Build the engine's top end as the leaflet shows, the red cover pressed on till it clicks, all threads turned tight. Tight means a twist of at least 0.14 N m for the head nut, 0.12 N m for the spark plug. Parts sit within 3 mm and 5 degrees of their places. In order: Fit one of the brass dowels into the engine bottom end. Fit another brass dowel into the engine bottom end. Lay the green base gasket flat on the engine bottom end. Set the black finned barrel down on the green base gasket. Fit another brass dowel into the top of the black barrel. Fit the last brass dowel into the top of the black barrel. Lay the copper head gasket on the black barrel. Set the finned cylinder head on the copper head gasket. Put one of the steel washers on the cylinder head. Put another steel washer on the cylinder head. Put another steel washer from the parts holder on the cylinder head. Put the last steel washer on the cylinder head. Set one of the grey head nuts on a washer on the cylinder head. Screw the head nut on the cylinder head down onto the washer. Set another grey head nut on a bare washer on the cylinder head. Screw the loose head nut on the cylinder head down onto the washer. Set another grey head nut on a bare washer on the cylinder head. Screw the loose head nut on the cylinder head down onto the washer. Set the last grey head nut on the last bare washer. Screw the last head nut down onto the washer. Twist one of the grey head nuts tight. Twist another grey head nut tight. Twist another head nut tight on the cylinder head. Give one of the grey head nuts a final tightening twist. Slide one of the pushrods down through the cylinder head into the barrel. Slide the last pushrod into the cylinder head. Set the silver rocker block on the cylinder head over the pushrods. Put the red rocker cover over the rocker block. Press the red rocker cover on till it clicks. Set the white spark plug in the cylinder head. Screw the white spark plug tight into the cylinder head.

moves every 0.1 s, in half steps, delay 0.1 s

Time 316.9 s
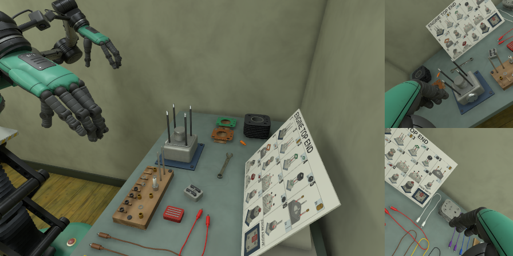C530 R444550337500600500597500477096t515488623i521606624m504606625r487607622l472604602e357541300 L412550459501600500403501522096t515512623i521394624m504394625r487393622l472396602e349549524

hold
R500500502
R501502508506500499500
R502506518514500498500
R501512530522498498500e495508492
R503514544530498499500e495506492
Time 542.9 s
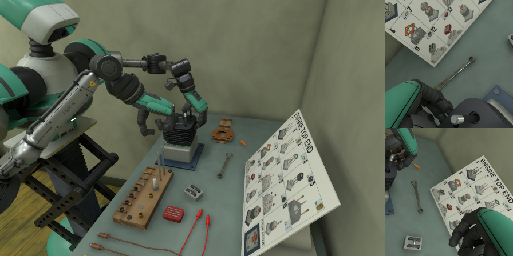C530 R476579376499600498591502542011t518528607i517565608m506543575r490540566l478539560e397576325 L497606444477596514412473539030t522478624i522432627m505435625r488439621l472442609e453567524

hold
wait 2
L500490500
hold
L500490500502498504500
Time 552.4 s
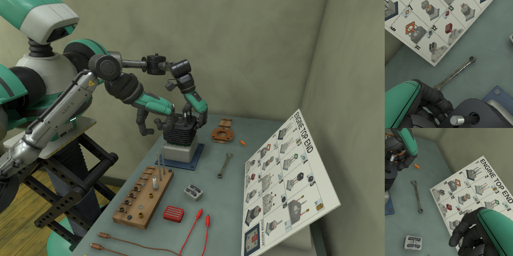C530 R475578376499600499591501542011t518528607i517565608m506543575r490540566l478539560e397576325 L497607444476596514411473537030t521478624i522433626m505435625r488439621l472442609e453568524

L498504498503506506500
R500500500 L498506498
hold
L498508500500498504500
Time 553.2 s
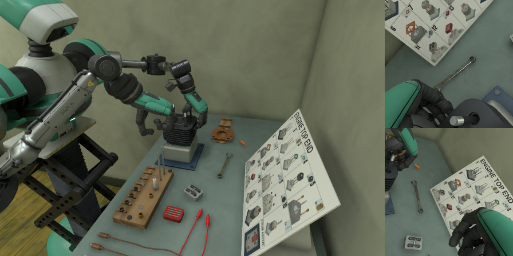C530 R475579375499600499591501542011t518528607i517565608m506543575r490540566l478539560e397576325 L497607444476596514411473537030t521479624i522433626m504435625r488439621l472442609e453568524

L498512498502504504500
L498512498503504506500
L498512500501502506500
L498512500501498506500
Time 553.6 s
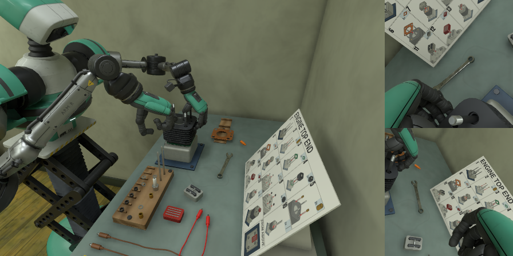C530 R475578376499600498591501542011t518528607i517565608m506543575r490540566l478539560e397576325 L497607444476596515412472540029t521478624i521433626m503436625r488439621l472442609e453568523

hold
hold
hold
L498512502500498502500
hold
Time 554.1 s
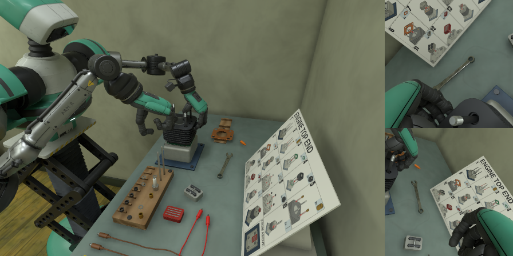C530 R475578376499600498591501542011t518528607i517565608m506543575r490540566l478539560e397576325 L497607444476596514412473539029t521479624i521433626m503436625r488439621l472442609e453568524

L498512502500500500500
L498512502500500500500
L498512502500500500500r500506498
L498512502500500500500
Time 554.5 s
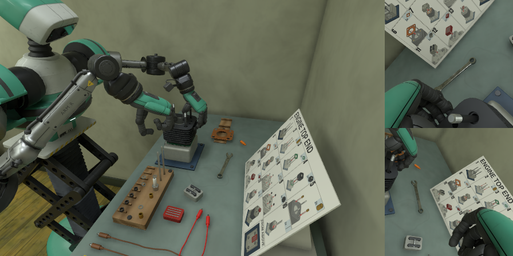C530 R475578376499600499591501542011t518528607i517565608m506543575r490540566l478539560e397576325 L497607444479597513411476539029t521478624i521433626m503436625r488439621l472442609e452568525

hold
L498512502500498500500
hold
hold
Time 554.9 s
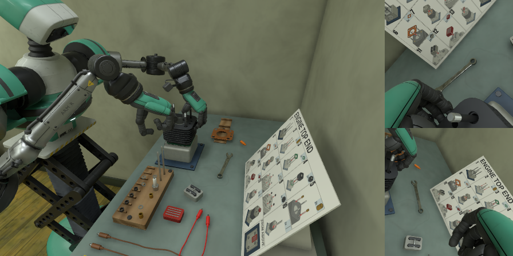C530 R475578376499600499591501542011t518528607i517565608m506543575r490540566l478539560e397576325 L497607444480597513411477539029t521478624i521433626m503436625r487439621l472442609e452568525

hold
L498512502502500504500
hold
L498512502503498506500
hold
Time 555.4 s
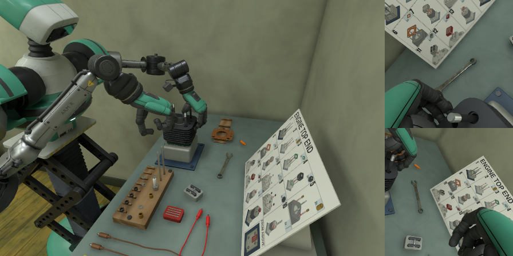C530 R475578375499600499591501542011t518528607i517565608m506543575r490540566l478539560e397576325 L497607444480597513411476539029t521478624i521433626m503436625r487439621l472442609e452568525

L498512502503500506500
hold
hold
L498512502501498506500
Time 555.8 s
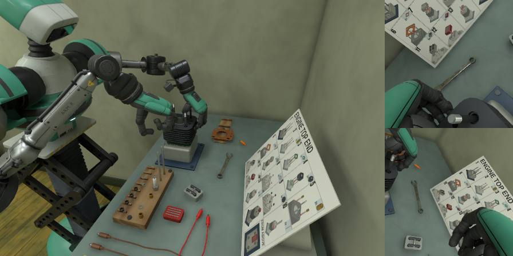C530 R475578375499600499591501542011t518528607i517565608m506543575r490540566l478539560e397576325 L497607444479597514412475539029t521478624i521433626m503435625r487439621l472442609e453568524

hold
hold
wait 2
L496512502500500500500t499469490i499519494m501508497r500503499
L496502500502500502500t500501500i500501500m500501500r500501500
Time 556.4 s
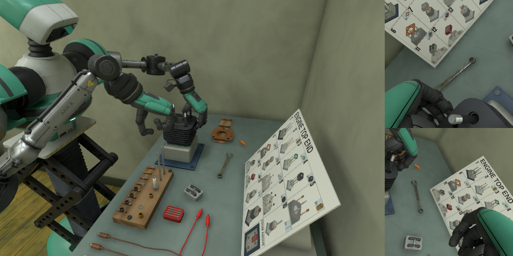C530 R475578376499600499591501542011t518528607i517565608m506543575r490540566l478539560e397576325 L497607444478597514412474539029t521478624i521433626m503436625r487439621l472442609e453568524

L496500500i500499500m500499500r500499500l500499500
Lt500502500i500499500m500499500r500499500l500498500
Lt500501500i500499500m500498500r500498500l500497500
Lt500502500i500498500m500497500r500497500l500496500
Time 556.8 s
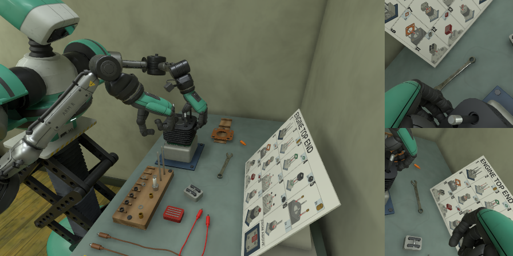C530 R476579375499600499591501542011t518528607i517565608m506543575r490540566l478539560e397576325 L497607444478596515412474539034t521481624i521431627m503434625r487438621l472441609e453568524

Lt498504500i500493499m500491500r501491500l500491500
Lt496507500i500488498m500485499r500483500l500482500
Lt495506500i500488498m500488500l500483500
Lt496503500i500495499m501495500l500486500
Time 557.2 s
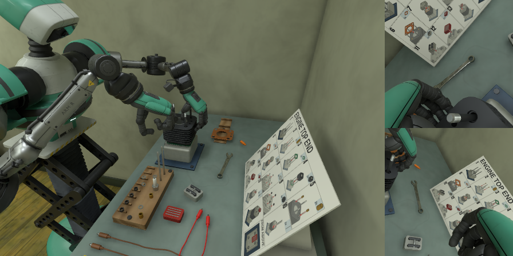C530 R475578376499600499591501542011t518528607i517565608m506543575r490540566l478539560e397576325 L497607444477596515412473539046t519485624i521424626m503425625r488428621l472431610e453568524

hold
Lt499499500i500502501
hold
Li500501500
L502500500
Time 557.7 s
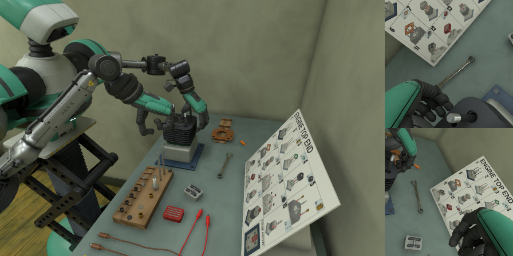C530 R475578376499600499591501542011t518528607i517565608m506543575r490540566l478539560e397576325 L497607444477596515412473539053t516487624i521419626m504420625r487419621l472417610e453568524

L504502500
L504502500
hold
hold
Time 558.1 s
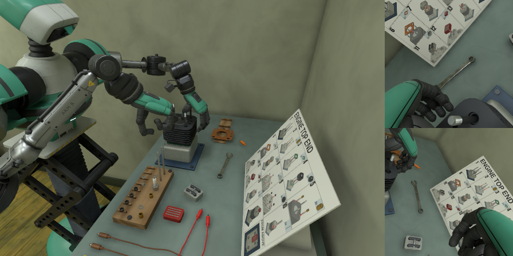C530 R475578376499600499591501542011t518528607i517565608m506543575r490540566l478539560e397576325 L498607444477596515412473539053t516487624i521419625m504420625r487419621l472417610e453568524

L500482500
L500462500500500498500
L500434500
L498414502500500498500e508464495
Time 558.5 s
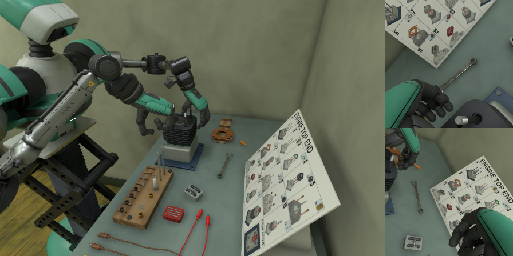C530 R475579376499600499591501542011t518528607i517565608m506543575r490540566l478539560e397576325 L498600444478596514411474539053t516487624i521419625m504420625r487419621l472417610e454566523

L490412505497498494500e502462504
L481424510495494489500
L468448520490488483500
L456468525487484477500
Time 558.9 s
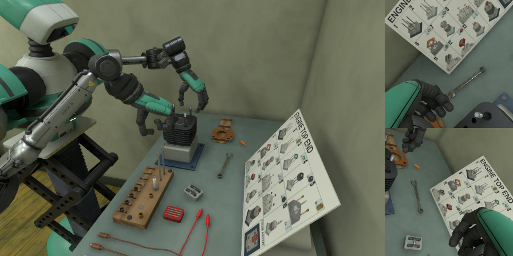C530 R475579375499600499591501542011t518528607i517565608m506543575r490540566l478539560e397576325 L495586445483598511409480537053t516487624i521419625m504420625r487419621l472417610e453561525

L456482525487486477500
L462486520490488481500
L471488513493490487500
L479492508495492490500
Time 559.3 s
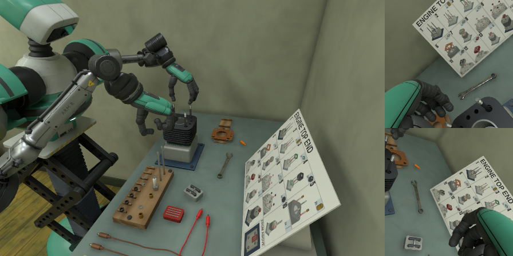C530 R475578376499600499591501542011t518528607i517565608m506543575r490540566l478539560e397576325 L487582450498600502404498528053t516487624i521419625m504420625r487419621l472417610e447560535

L490496505497496494500
hold
hold
hold
L498500500t504498501i500497500m500499500
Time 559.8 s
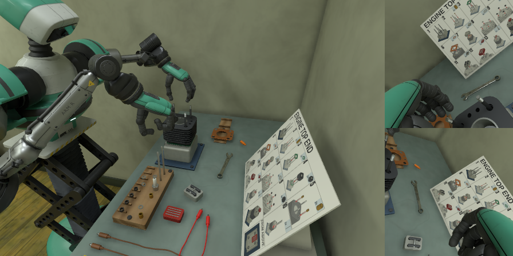C530 R475578376499600499591501542011t518528607i517565608m506543575r490540566l478539560e397576325 L486581451502600500403502526053t516487624i521419625m504420625r487419621l472417610e445560537

Lt529482499i501483499m499488502r500496501
Lt550460486i503463492m499462499r499483501l498494498
Lt549439468i505446476m500442487r498462494l493482493
Lt520431455i504456474m501443476r496447480l490468483
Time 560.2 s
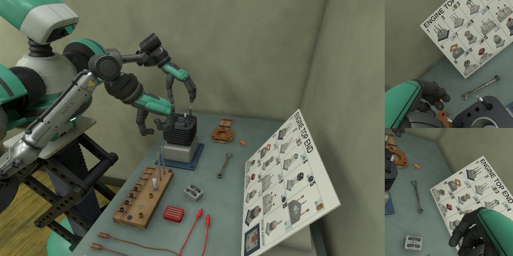C530 R475578376499600499591501542011t518528607i517565608m506543575r490540566l478539560e397576325 L486581451502600500403502526054t555463620i523393622m503395627r487408623l471414609e445560537

Lt490443461i502477483r496456477l490469479
Lt488470477i501492492l494481485
Lt493492495i499501502m500498498
Lt499508507i494522518m499522515r500507506l499500500
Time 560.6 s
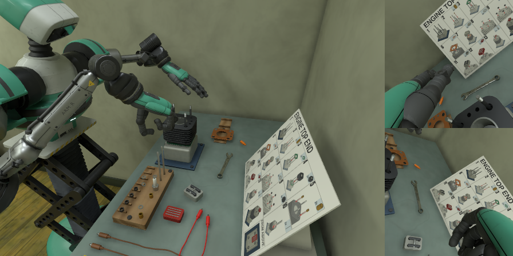C530 R475579376499600499591501542011t518528607i517565608m506543575r490540566l478539560e397576325 L486581451502600500403502526030t561399575i526359600m505349604r482358600l461380588e445560537

Lt493521513i491555529m499570519r502544521l501517511
Lt481534512i492580522m501599487r506588504l510559512
Lt469543501i497570507m502581458r507589465l516577482
Lt470537493m503539456r505557449l514560462
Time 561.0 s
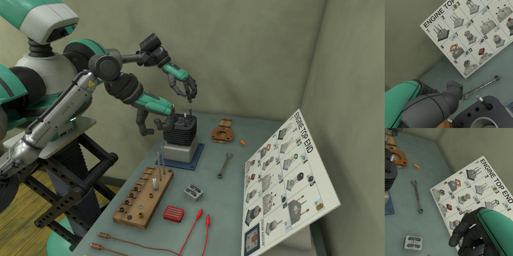C530 R475579376499600499591501542011t518528607i517565608m506543575r490540566l478539560e397576325 L486581451502600500403502526000t548424589i516423629m504436612r486425617l466419604e445560537

Lt480524494i501518496l509524460
Lt490509495i500505499m500502493r501502488l504503481
Lt496503497m500501495r500500494l501500494
L498500504498502504500t498502499m500500496
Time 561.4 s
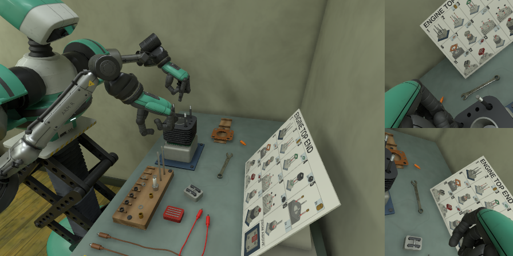C530 R475579376499600499591501542011t518528607i517565608m506543575r490540566l478539560e397576325 L486581451502600500403502526000t523454582i517450625m506457578r490460570l477462560e445560537

L497500510495504511500t498502499
L496500517494504517500
L496500521494506521500i500501500
L496498521494506521500
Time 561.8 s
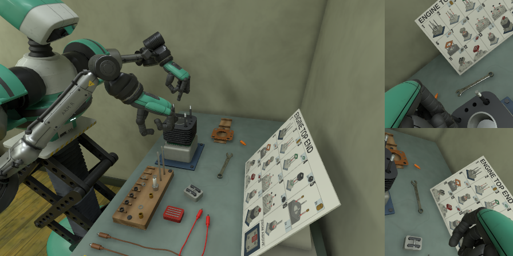C530 R475578376499600499591501542011t518528607i517565608m506543575r490540566l478539560e397576325 L485581453493600497404494528000t521456580i517452625m506456574r490460566l478461560e443560539

L494498521494506521500
L494500521494506521500
L496500521494506521500
L496500521494506521500
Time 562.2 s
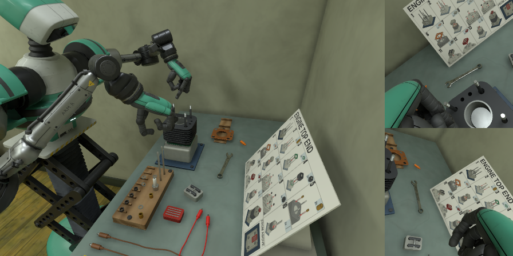C530 R475579376499600499591501542011t518528607i517565608m506543575r490540566l478539560e397576325 L483581457478597493408481533000t521456580i517452624m506456574r490460566l478461560e441560542

L496500521494506521500
L496502519494506519500
L496508517494506519500
L495522513496504515500
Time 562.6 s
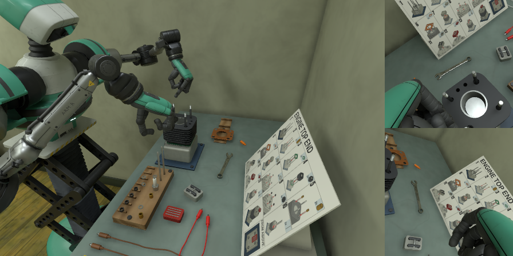C530 R475579376499600499591501542011t518528607i517565608m506543575r490540566l478539560e397576325 L482581461464593491413470538000t521456580i517452624m506456574r490460566l478461560e439560544

L497542508
L498558502500500502500
L498562500
L498556500
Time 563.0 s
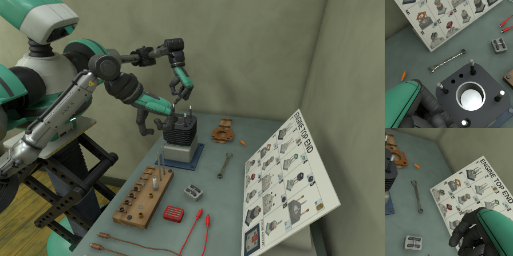C530 R475579376499600499591501542011t518528607i517565608m506543575r490540566l478539560e397576325 L481591462459591490415466540000t521456580i517452624m506456574r490460566l478461560e436562546

L498546500
L500530500e494500505
L500514500
hold
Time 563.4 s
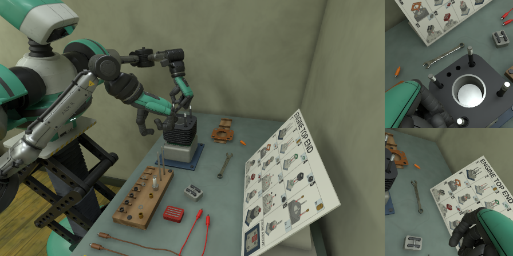C530 R475579376499600499591501542011t518528607i517565608m506543575r490540566l478539560e397576325 L481599463459591490415466540000t521456580i517452624m506456574r490460566l478461560e435564548

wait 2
L500502500
L500506500
L500510500
L500510500
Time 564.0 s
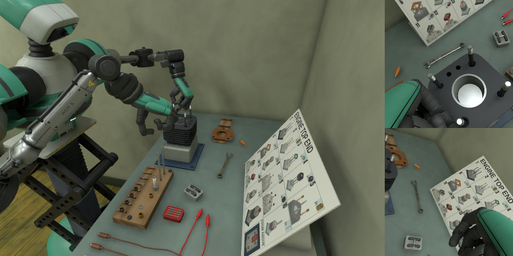C530 R475578376499600499591501542011t518528607i517565608m506543575r490540566l478539560e397576325 L481600462459591490415466540000t521456580i517452624m506456574r490460566l478461560e434564548

L498512500
L498514500i500499500
L496518500
L496520500i499497501
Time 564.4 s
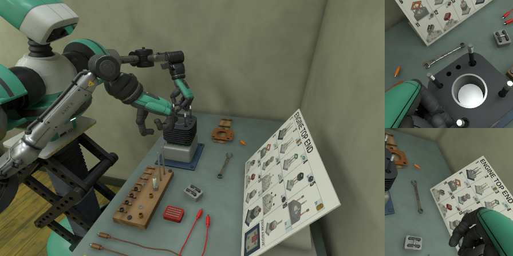C530 R475578375499600499591501542011t518528607i517565608m506543575r490540566l478539560e397576325 L482601462460591490414467540000t521456580i518457623m506456574r490460566l478461560e434564548

L496520500i499494503
L494522503i498491504
L494524503i498488505
L492528503
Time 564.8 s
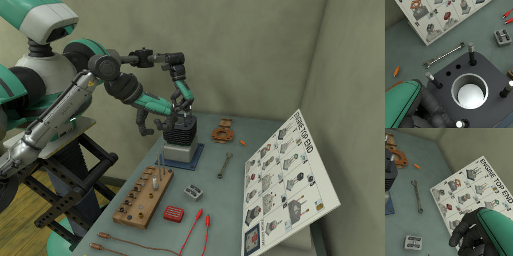C530 R475579375499600499591501542011t518528607i517565608m506543575r490540566l478539560e397576325 L482603462460591490414467540000t521456580i519464620m506456574r490460566l478461560e434565548

L500500502500500500500i497484506
Li497481507
Li497481506
Li497483505
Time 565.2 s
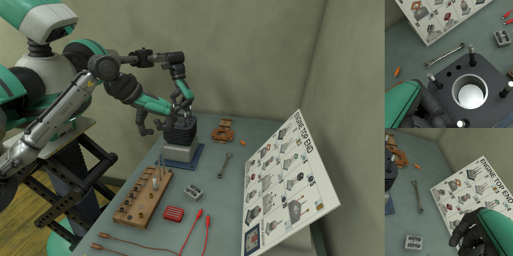C530 R475579376499600499591501542011t518528607i517565608m506543575r490540566l478539560e397577325 L482601462460591489414467540000t520457581i518459622m506456574r490460566l478461560e434565548

Li497481505
Li497481505
L502504500i497480505
L502482500i497479505
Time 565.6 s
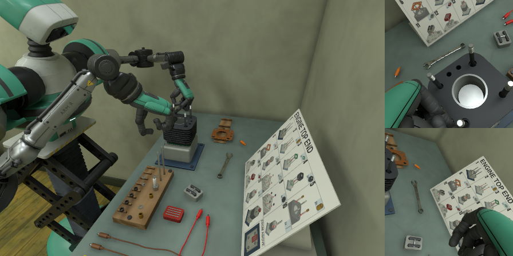C530 R475578376499600499591501542011t518528607i517565608m506543575r490540566l478539560e397576325 L482601462460591489414467540000t520457580i518457623m506456574r490460566l478461560e434565548

L502454500i497482504
L504422500
L509410493504498498500i501505499
L527436467515494490500i501508498
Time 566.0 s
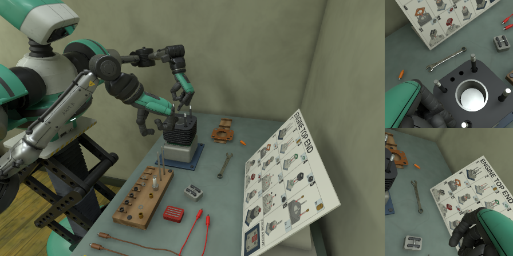C530 R476579376499600499591501542011t518528607i517565608m506543575r490540566l478539560e397576325 L482593462460591489414467540000t521456580i516443627m506456574r490460566l478461560e436563547

L542470445523492485500i501508498
L547490436525490485500
L542494445523490485500e552484428
L532496460517494488500
